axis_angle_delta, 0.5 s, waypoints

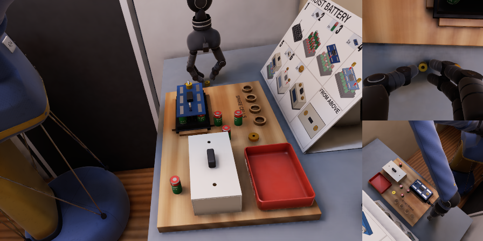R 712 -357 44, 0 0 -100, -85 52 0, 18, tips 0 -20 176, 15 22 177, -15 20 177. Base. Camera 287 -1037 515, 30 71 -64, 86 -50 -15

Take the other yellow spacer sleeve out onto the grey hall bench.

position: -10.8 -7.3 9.7; rotation: -0.14 0.16 0.98 1.8; gripper: 2.5; thumb: 0.0 -0.5 0.1; index: 0.0 0.1 0.1; middle: 0.0 0.3 0.1
base: 0.0 0.0 0.1
